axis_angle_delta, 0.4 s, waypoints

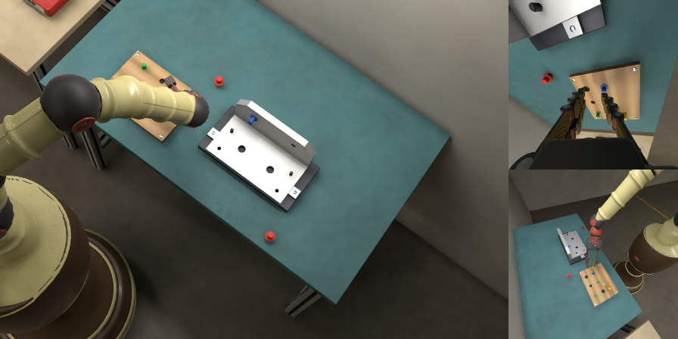R 617 -68 101, 29 41 -87, -95 25 -20, 34. Base. Camera 24 -599 1783, 32 13 -94, 62 -78 10

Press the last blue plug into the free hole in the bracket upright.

position: -0.4 4.0 -1.8; rotation: -0.80 0.42 0.42 29.3
base: 0.0 0.1 0.0
